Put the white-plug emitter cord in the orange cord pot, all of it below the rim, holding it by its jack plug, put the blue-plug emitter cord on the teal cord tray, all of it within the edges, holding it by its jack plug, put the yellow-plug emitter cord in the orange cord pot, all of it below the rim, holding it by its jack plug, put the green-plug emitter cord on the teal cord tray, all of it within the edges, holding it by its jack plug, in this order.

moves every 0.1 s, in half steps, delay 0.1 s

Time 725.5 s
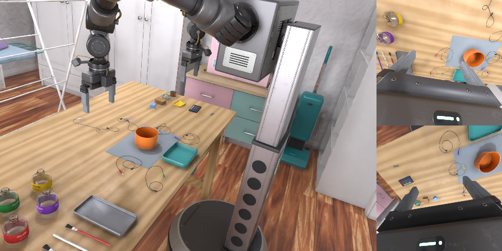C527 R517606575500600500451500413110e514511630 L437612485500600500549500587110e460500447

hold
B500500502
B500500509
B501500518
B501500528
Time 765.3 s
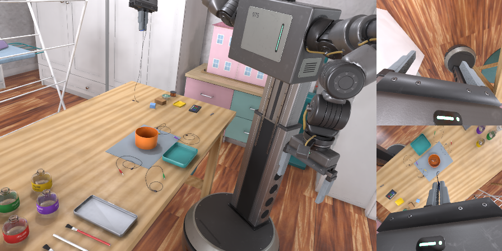C527 R464557558507593463424480438005e479497645 L589612401500600500444500583110e634500404

R616500391497484505500
R616502391497484505500
R612504394497486505500
R609510398498486502500
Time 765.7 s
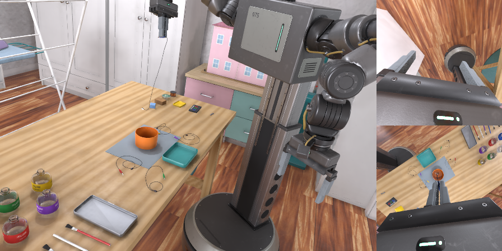C527 R487557537507593463432477430005e475491628 L589612401500600500444500583110e634500404

R597518410498488502500e498472381
R584528422498490502500e502480387
R566534440496492503500
R551536457498494500500
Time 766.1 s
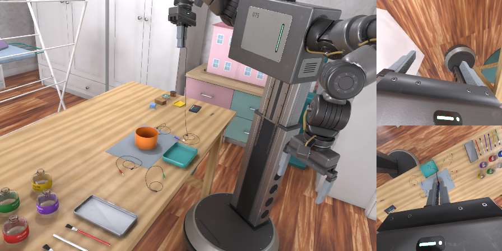C527 R505561520507593463438475426005e474485604 L589613400500600500444500583110e634500404

R531532474498496500500
R514522486
R505514495
hold
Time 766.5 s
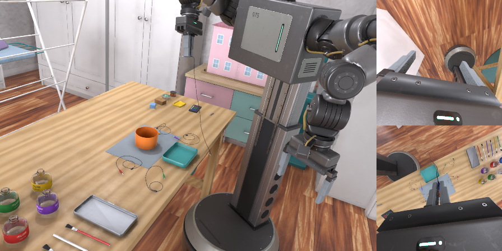C527 R510566515508592462440474424005e474486593 L589613401500600500444500583110e634500404

R502502500
hold
hold
hold
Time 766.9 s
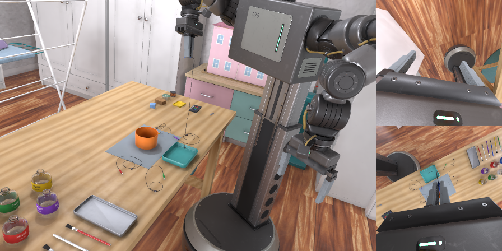C527 R510567515508592462440474424005e474487592 L589612401500600500444500583110e634500404

hold
hold
hold
hold
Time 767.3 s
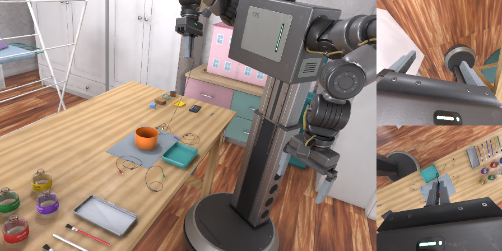C527 R510567515508592462440474424005e474487592 L589612401500600500444500583110e634500404

hold
hold
hold
hold
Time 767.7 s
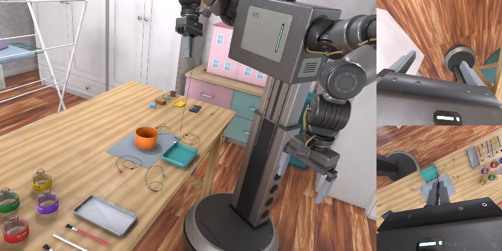C527 R510567515508592462440474424005e474487592 L589613401500600500444500583110e634500404

hold
hold
hold
hold
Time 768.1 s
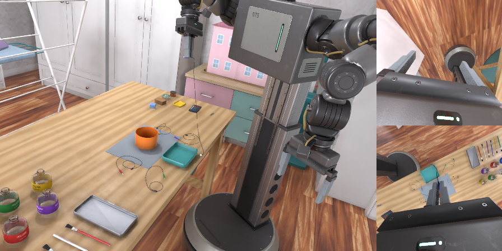C527 R510567515508592462440474424005e474487592 L589612401500600500444500583110e634500404

hold
hold
hold
hold
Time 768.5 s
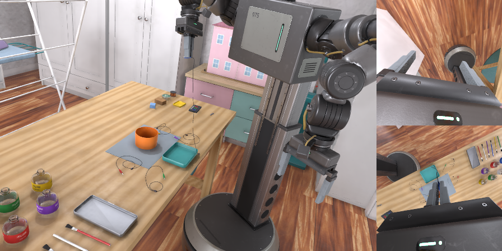C527 R510567515508592462440474424005e474487592 L589612401500600500444500583110e634500404

hold
hold
hold
hold
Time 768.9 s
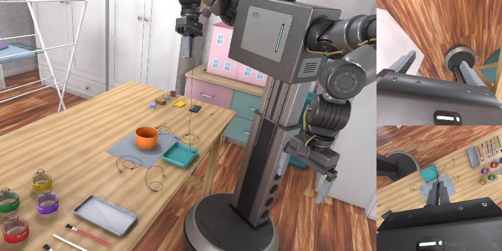C527 R510567515508592462440474424005e474487592 L589612401500600500444500583110e634500404

hold
hold
hold
hold
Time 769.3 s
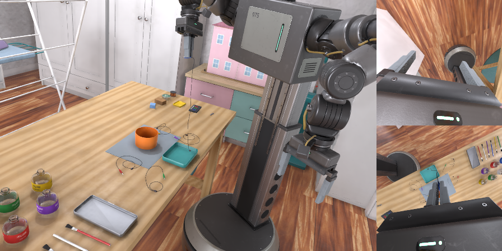C527 R510567515508592462440474424005e474487592 L589612401500600500444500583110e634500404

hold
hold
hold
hold
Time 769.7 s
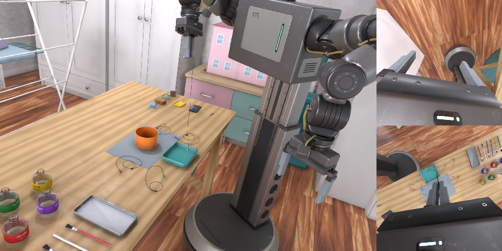C527 R510567515508592462440474424005e474487592 L589612401500600500444500583110e634500404

hold
hold
hold
hold
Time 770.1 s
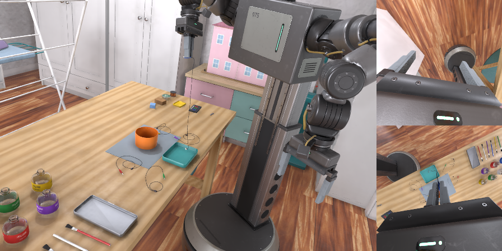C527 R510567515508592462440474424005e474487592 L589612401500600500444500583110e634500404

hold
hold
hold
hold
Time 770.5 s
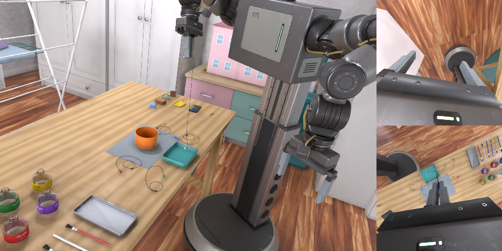C527 R510567515508592462440474424005e474487592 L589612401500600500444500583110e634500404

hold
hold
hold
hold
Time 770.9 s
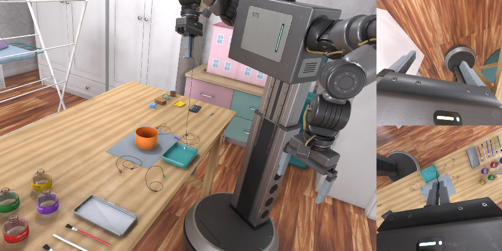C527 R510567515508592462440474424005e474487592 L589612401500600500444500583110e634500404

hold
hold
hold
hold
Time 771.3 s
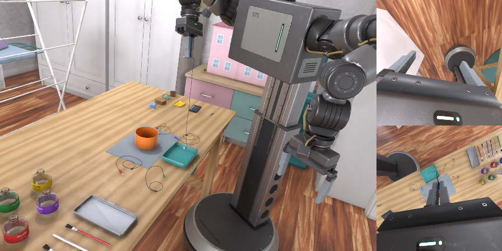C527 R510567515508592462440474424005e474487592 L589612401500600500444500583110e634500404

hold
hold
hold
hold
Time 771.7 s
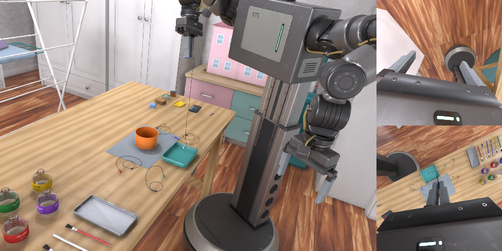C527 R510567515508592462440474424005e474487592 L589612401500600500444500583110e634500404

hold
hold
hold
hold
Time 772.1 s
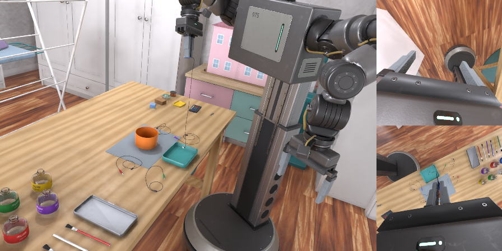C527 R510567515508592462440474424005e474487592 L589612401500600500444500583110e634500404

hold
hold
hold
hold
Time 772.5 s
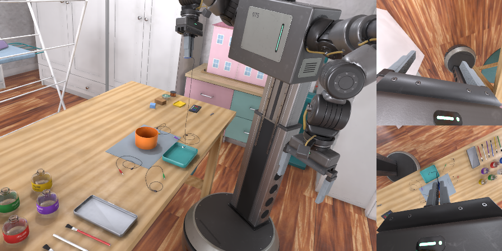C527 R510567515508592462440474424005e474487592 L589612401500600500444500583110e634500404

hold
hold
R500500502500498502500
R503500504500496502500
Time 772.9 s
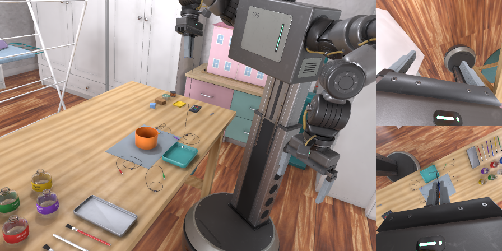C527 R510567515508592462440474424005e474487592 L589612401500600500444500583110e634500404

R505500505500496502500
R505498507498494502500
R505500509498492502500
R508502511498492502500
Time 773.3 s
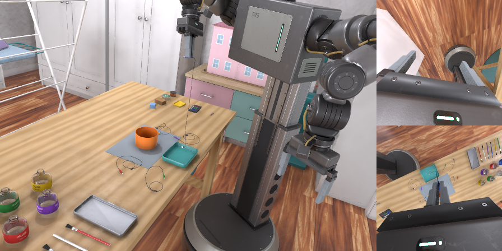C527 R511567516507592462443473422005e474487592 L589613401500600500444500583110e634500404

R510512511500494502500
R509520507502496502500
R508536501
R505550491504502501500
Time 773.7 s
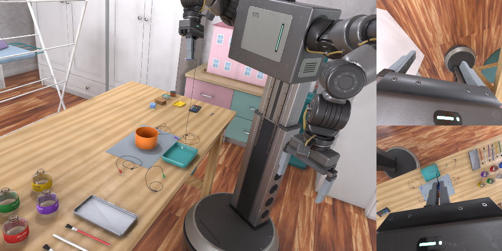C527 R513569518508593463447472420005e473488592 L589612401500600500444500583110e634500404

R497566476506506499500e493534447
R489572465508508499500
R481576468510512499500
R477580479510514499500
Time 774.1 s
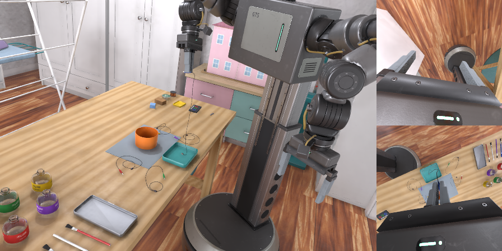C527 R512582513507594467443476421005e472494583 L589612401500600500444500583110e634500404

R473580506510514499500
R474578530512514498500
R483576551512514498500
R496572559512514500500e490542499
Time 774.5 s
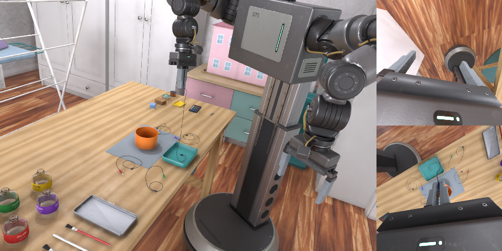C527 R507598514505596474436484425005e469505577 L589613401500600500444500583110e634500404

R510566555512512500500e495534491
R518558544512510500500
R522546529508508501500
R521532517506506501500
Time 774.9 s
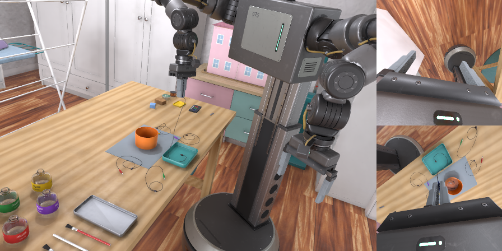C527 R508610524504598481430489429005e468513576 L589612401500600500444500583110e634500404

R515516508
R506506503
hold
hold
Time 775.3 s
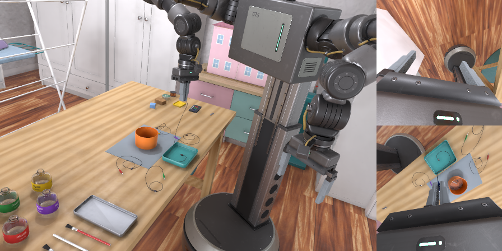C527 R511614526503599483428490431005e468516572 L589612401500600500444500583110e634500404

hold
R500500498500502500500
R501504496500504500500
R505512493502508498500
R511520490502512498500
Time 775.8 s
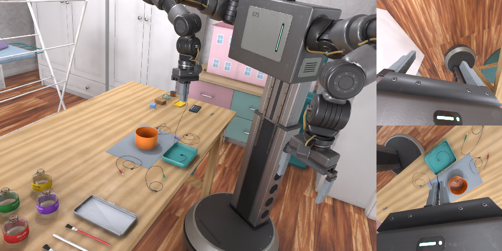C527 R511615525503599483427490432005e468517572 L589612401500600500444500583110e634500404

R516532486504518497500
R524542481504524497500
R527552474506530497500
R528556468508534497500
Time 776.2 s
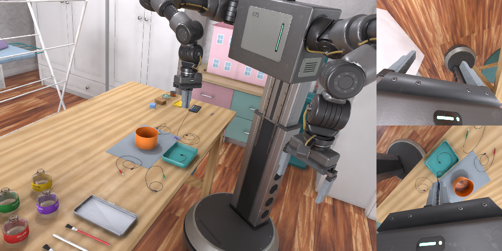C527 R515621522503599485419494442005e470522566 L589612401500600500444500583110e634500404

R523560462510534497500
R519558461510534499500
R511560460508536499500e531546449
R505558461508536499500
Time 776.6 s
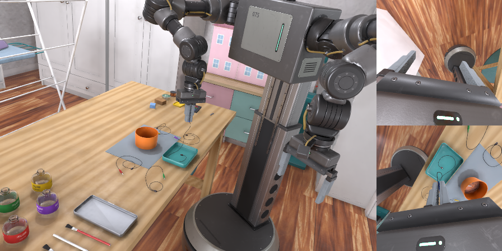C527 R519633515502600492407499463005e475532554 L589613401500600500444500583110e634500404

R493560467508536499500
R488558471508536501500
R481560478506534501500
R475558481504534501500
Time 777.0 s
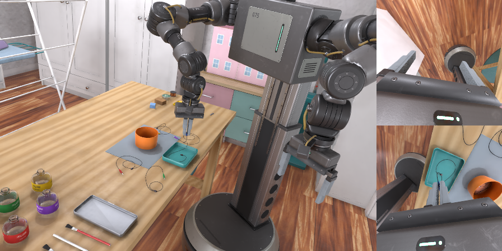C527 R518645508501600497401501487005e480541547 L589612401500600500444500583110e634500404

R470558486504534499500
R469558492502534500500
R470556502502534502500
R473552512500532502500
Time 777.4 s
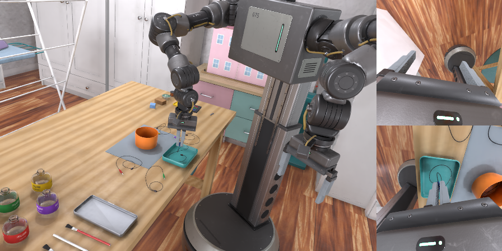C527 R512657506501600500401501510005e483551547 L589613401500600500444500583110e634500404

R482544513500526500500
R489540512500522500500
R495532507498518500500
R501524506498516500500
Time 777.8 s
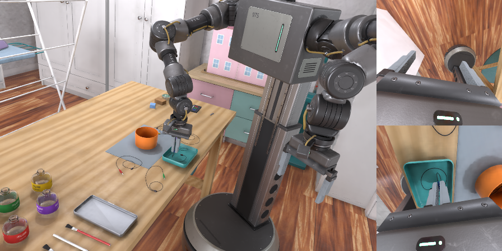C527 R509666508501600500404501528005e483559549 L589612401500600500444500583110e634500404

R501516504500512500500
R502512502500508500500
hold
R498502500
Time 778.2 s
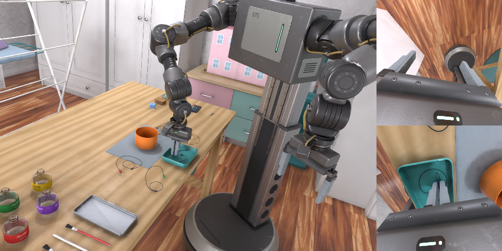C527 R509669509501600500406501535005e484562551 L589612401500600500444500583110e634500404

hold
hold
R500500500
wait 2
R502500500500500500517
hold
